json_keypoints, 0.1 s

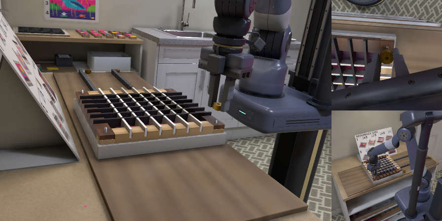R 370 258 110, 0 -1 -100, -41 91 -1, 25. Base. Camera 740 858 329, -35 -87 -34, -94 34 9
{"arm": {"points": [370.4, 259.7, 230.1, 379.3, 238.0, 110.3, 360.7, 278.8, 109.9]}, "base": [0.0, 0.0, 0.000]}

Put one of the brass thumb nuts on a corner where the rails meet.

{"arm": {"points": [369.7, 259.5, 212.7, 373.7, 249.3, 92.8, 365.4, 267.6, 92.6]}, "base": [0.1, 0.0, 0.000]}
